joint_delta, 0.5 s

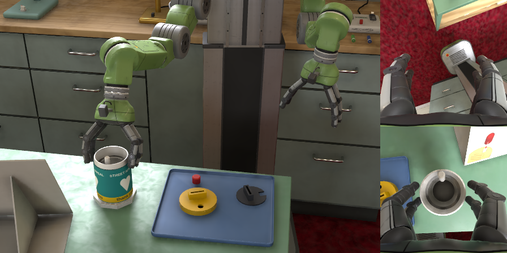R joints 21 -24 79 56 154 101 -130, 558 -355 109, 45 -8 -89, -18 -98 -1, 95, tips 18 -56 147, 18 55 147, -18 55 147, -18 -55 147. L joints -1 -54 87 88 115 164 173, 358 157 137, 4 -13 -99, -49 -87 10, 126, tips 18 74 147, 18 -74 147, -18 -74 147, -18 74 147. Torso joints 745. Base. Camera 1657 -122 867, -86 -3 -52, -3 100 -1

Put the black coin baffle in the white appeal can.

R500511558494458588464501t500499500i500500500m500500500r500499500 B500500500
